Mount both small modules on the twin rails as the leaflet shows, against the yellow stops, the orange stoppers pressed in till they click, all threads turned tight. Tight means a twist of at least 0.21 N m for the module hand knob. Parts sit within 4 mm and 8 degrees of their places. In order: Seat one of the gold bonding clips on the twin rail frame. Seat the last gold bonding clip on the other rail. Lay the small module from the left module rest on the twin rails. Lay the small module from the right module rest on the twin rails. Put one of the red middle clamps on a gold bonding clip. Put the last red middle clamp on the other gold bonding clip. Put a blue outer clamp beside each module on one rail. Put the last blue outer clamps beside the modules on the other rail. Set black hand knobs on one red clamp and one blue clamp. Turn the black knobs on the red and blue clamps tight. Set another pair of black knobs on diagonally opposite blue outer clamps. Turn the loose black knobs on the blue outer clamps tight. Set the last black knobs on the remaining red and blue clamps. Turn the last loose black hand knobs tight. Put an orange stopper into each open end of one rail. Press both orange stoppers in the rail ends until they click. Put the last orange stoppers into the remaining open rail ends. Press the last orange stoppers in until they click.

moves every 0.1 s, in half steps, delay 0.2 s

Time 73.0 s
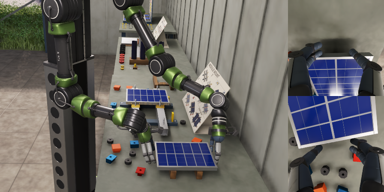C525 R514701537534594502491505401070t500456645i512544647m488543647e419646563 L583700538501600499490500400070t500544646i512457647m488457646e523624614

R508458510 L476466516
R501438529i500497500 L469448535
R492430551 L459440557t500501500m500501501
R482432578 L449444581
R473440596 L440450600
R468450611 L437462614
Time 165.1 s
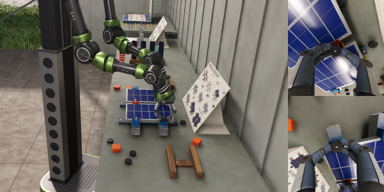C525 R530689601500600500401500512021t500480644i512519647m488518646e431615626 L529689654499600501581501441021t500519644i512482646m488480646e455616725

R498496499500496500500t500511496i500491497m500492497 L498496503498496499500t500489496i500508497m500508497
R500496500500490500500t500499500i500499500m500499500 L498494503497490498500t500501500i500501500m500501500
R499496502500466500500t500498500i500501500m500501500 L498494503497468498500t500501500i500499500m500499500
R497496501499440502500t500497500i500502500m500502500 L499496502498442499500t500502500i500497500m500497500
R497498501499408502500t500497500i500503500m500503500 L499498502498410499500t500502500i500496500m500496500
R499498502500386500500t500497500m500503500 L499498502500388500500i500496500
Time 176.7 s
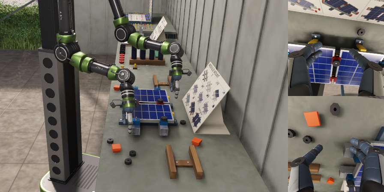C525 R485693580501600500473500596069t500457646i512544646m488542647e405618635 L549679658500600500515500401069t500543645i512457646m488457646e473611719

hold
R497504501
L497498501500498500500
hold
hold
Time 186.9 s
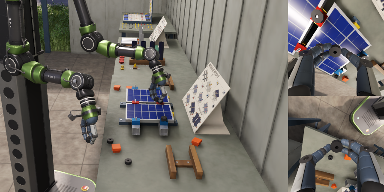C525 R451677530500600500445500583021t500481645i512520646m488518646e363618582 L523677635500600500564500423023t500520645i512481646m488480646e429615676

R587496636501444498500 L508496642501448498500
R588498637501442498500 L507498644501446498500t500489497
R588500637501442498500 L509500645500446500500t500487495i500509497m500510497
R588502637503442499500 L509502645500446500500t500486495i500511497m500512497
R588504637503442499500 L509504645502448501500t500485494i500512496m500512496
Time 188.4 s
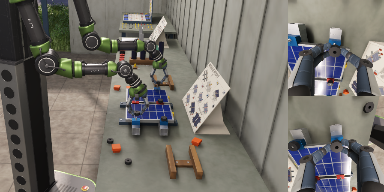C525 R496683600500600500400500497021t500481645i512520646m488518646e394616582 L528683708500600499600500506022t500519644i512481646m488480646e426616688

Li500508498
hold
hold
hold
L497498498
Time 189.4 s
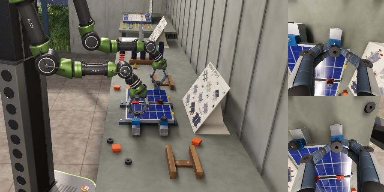C525 R496683600500600500400500496021t500481645i512520646m488518646e394616582 L528683707500600500600500507023t500520644i512480646m488480646e426616688

R497500498
R494504499 L494502499
R491508499 L492504498
R491510499 L490508497
R494510499 L494508499
R497512498 L497510498
R498512499 L498510499
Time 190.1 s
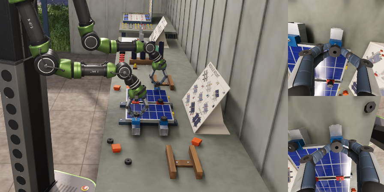C525 R495685600500600500400500496021t500481645i512520646m488518646e393616582 L527685707500600500600500507023t500520644i512480646m488480646e425616687

R498512499 L498512499
R498514499 L498512499
R498518499 L497516498t500489497i500510497m500510497
R497518498 L497514498t500487495i500511496m500511496
L497508498t500486495m500512496
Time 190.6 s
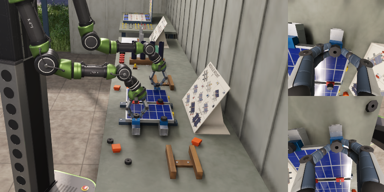C525 R495687600500600500400500496021t500481645i512520646m488518646e394616582 L527687708500600500600500507023t500520644i512481646m488480646e426616688

R496504495
R496500495 Li500511496m500512496
Lt500485495
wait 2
R497498493500528500500t500518493i500484494m500489497 L498498496500528500500t500482493i500513495m500514495
R498498492500556500500t500520492i500482493m500487496 L496498495500556500500t500480491i500515494m500516494
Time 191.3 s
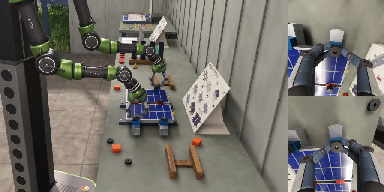C525 R495689600500600500400500496021t500480645i512520646m488518646e394616582 L527688708500600500600500507022t500520645i512481646m488480646e426616688

R498498492499590502500t500521491 L496498495500590500500t500479491
R498498492499610502500i500481492m500486495 L496498495500610500500i500516494m500516494
R496498491500628500500 L496498495500628500500
R495498492498638499500 L496498495498638499500
R495498492498646499500 L496498495498646499500
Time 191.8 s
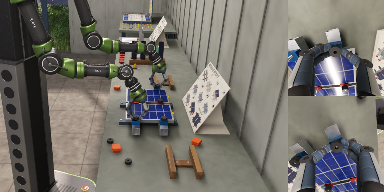C525 R496689600499600501411499546021t500481645i512520646m488518646e399614586 L527688707499600500590501457022t500520644i512482646m488481645e431615691

R494498494497648501500 L496498495498648499500
R494498494497648501500 L495498497498648499500
R493498496496648502500 L495498497497646501500
R493498496498648503500 L495498497497646501500
R493498496499646502500 L494498499499646502500
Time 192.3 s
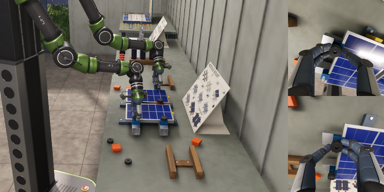C525 R495689599501600502485498599021t500481644i512520645m488518646e413608591 L527689707500600501518501402021t500520644i512481646m488481645e444609696

R494496499499646502500 L496498500499648502500
R494496499499646502500 L496498500500648500500
R496496500501646503500 L496498500500648500500
R496496500501646503500 L497498501500648500500
R497496501500648500500 L497498501502648501500
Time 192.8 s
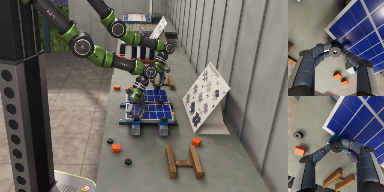C525 R495689599501600500586499552021t500481644i512520645m488518646e434594591 L526689707501600500416501446021t500519644i512481646m488480645e464597697

R497496501500648500500 L497498501502648501500
R500496500500648500500 L500498500503648499500
R500496500503646499500 L500498500503648499500
R501496498503646499500 L500498500503648499500
R503496499501648498500 L501498498502648497500
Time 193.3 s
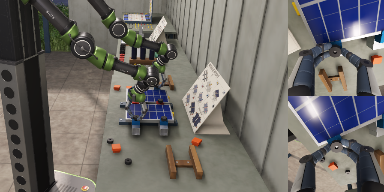C525 R494689600500600499586500450021t500481645i512520645m488518646e429599583 L526689708500600499412501548021t500520644i512482646m488481645e460601689

R504496498501648498500 L501498498502648497500
R504496498501648498500 L501498498502648497500
R502496497500648496500 L502498497502650497500
R503496495500648496500 L502498497502650497500
R503496495500644496500 L500498496502644497500
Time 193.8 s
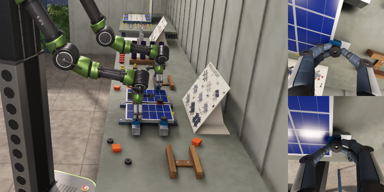C525 R495689600498600500498499400021t500481645i512520645m488517646e410611579 L526689708499600499499501600021t500520644i512482646m488481645e441612685

R502496492500638496500 L500498496500638496500
R502496492499622495500 L500498496500624496500
R502496492499600495500 L500496496500602496500
R501494494498572496500 L500496496501572494500
R501494494498540496500 L500496496499540495500
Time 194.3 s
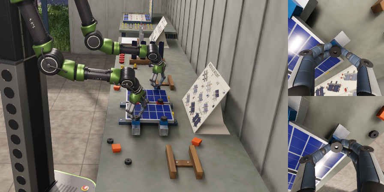C525 R495689600498600501415499447021t500480645i512519645m488517646e396615581 L527689708498600500584502555021t500520644i512482645m488481645e428616686

L499496495499518495500
hold
hold
hold
R497498498500500500500 L497496498500500500500
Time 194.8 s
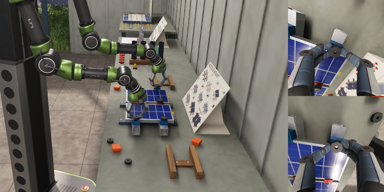C525 R495689600499600501405500470021t500481645i512520645m488517646e395616581 L527689708500600500595500533021t500520644i512482646m488481645e426616687

hold
hold
hold
R499496495497496498500t500519493i500484494m500488496 L498496496499496497500t500481493i500513496m500515495
R500496493498490496500t500509497i500493498m500494498 L499498495499488497500t500491497i500506498m500507498
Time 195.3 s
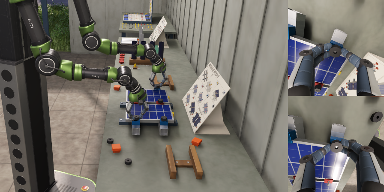C525 R495689600499600502405499470021t500481645i512520645m488517646e395615581 L527689708499600500595501532021t500520644i512482646m488481645e427616687

R500496493498468496500t500499500i500501500m500501500 L499498495499466497500t500501500i500499500m500499500
R500496493499440497500t500498500i500502500m500502500 L498498496498440499500t500502500i500498500m500498500
R499496495498410499500t500497500i500503500m500503500 L498498496498410499500t500502500i500497500m500497500
R499498497498388499500t500498500i500503500m500503500 L499498497501388498500t500501500i500497500m500497500
R498498499501372498500i500501500m500503500 L500496500501372498500t500501500m500498500
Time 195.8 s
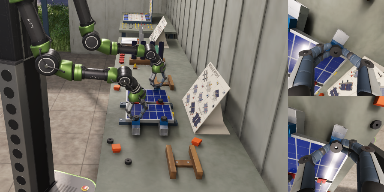C525 R495689600499600500417499444026t500477645i512522645m488520646e396615581 L526689707499600499581501558027t500523645i512480646m488479646e428616686

R499498502501362498500 L499496502503364499500
R497496501503358499500t500500499m500501500 L499496502503358499500
R497496501503356499500 L497496501503356499500t500499499
R497496498502356501500 L498494499502356501500t500499500i500498500
R497496498500356500500 L497494498500356500500t500501501i500497501m500499501
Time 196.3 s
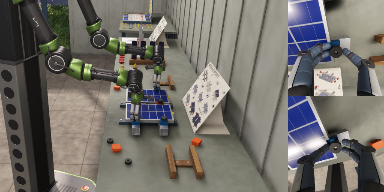C525 R495689600500600499490499401030t500475645i512523646m488522646e407612579 L526689708500600499508501600030t500525645i512478646m488477646e439612685

R496496500500356500500t500501500 L497496498499356502500t500502501m500498501
R496496500499356502500 L495496497499356502500
R494496499501356503500 L496496500499356502500
R494496499499356502500 L496494500499356502500t500501500i500499500
R494496499499356502500 L497494498499356502500
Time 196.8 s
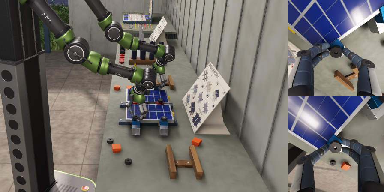C525 R495689599501600500587499451031t500475645i512523646m488522646e430598583 L526689707501600500412501547033t500526645i512476647m488475647e461600690

R495496497499356502500t500500501i500501500m500502500 L495494497499358502500
R495496497499358502500t500499501i500501501m500503500 L495496497499358502500
R497496498500358500500i500502501 L495496497499356502500m500499500
R495496497500356500500t500499500 L497496498500356500500
R495496497498356499500t500499500 L497496498498356499500
